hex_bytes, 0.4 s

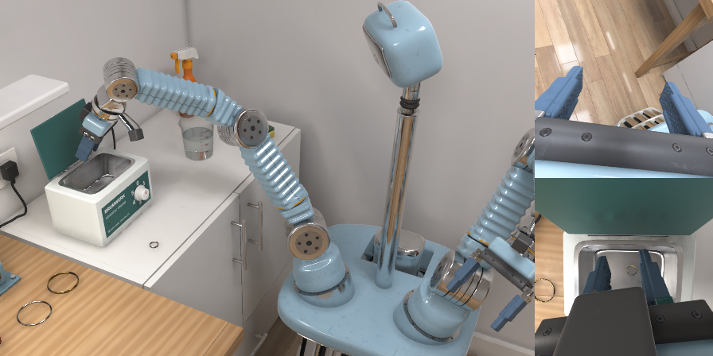R -418 730 1230, -49 86 15, 25 -2 97, 37. L 383 807 807, -65 68 -35, -56 -11 82, 94. Camera 921, 0 55 84, 100 0 0

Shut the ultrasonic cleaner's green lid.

BCD8775BC703CCC92B8A07FD7FD7FE800800800000
